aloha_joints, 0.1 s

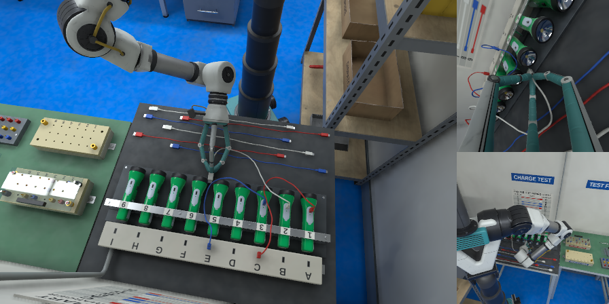R joints 24 59 -105 110 -35 -87 -42, 374 -360 822, 74 -41 -53, -47 26 -84, 0, tips 0 -8 198, 6 3 199, -5 2 199. Torso joints 519. Base. Camera 668 -429 1594, -39 16 -91, 40 92 0
[0.412, 1.028, -1.837, 1.911, -0.602, -1.527, -0.733, 0.00, 0.000, -0.008, 0.198, 0.006, 0.003, 0.199, -0.005, 0.002, 0.199, 0.519, 0.000, 0.000, 0.000]

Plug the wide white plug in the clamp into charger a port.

[0.401, 1.041, -1.840, 1.965, -0.614, -1.567, -0.750, 0.00, 0.000, -0.002, 0.195, -0.007, -0.004, 0.193, 0.009, -0.005, 0.193, 0.519, 0.000, 0.000, 0.000]
